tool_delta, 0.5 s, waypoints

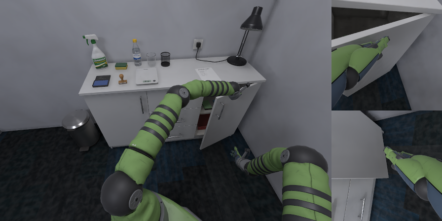R 387 924 514, -67 38 64, 68 66 32, 32, tips 63 122 85, 27 162 112, 4 174 118. L 523 689 709, 65 72 -24, 4 -35 -94, 31, tips 62 -122 85, 27 -163 112, 5 -173 120. Camera 1446, 0 71 70, 100 0 0

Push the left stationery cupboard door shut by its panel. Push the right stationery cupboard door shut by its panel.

R500500500500500500499i500499501m500500500 L489443480512507503501t500500500i501501500m499499499
